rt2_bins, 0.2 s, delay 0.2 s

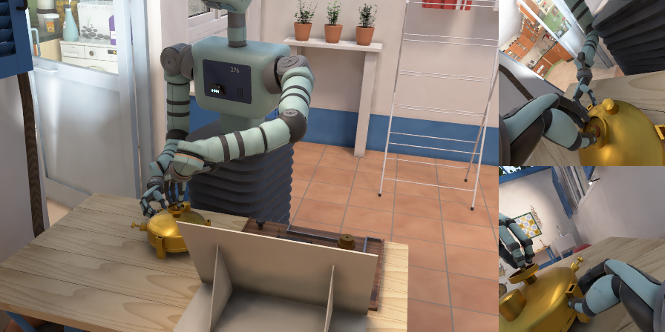R 470 -5 54, 37 86 -36, 92 -40 0, 14, tips 13 25 105, 17 51 105, 4 52 105. L 509 85 136, -1 0 -100, 35 94 -1, 18, tips 13 -23 105, 20 -55 106, 5 -54 106. Base. Camera 1545 878 805, -81 -44 -39, -48 87 3

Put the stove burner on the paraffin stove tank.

0 128 128 128 128 128 128 254 128 128 128 128 128 128 128 128 128 128 129 139 128 128 128 200 128 127 128 128 128 128 128 128 128 128 128 128
